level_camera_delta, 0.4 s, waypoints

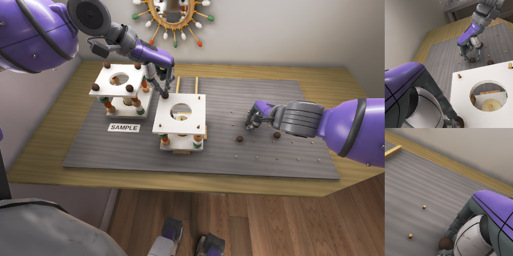R 204 464 300, -18 98 3, 17 0 98, 8, tips 15 31 124, 15 64 126, 7 45 63, -10 43 56. L -79 326 329, 7 99 -16, -94 1 -34, 0, tips 14 -33 125, 17 -48 125, 6 -44 66, -10 -41 59. Base. Head 20 59. Camera 493, 0 86 52, 100 0 0

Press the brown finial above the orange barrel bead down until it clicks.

R474459505500500500492t501509498i502491497m500500500r500500500 L496483508499497501501t500501499i498486501m500500506r500500506 B500500500 E500499
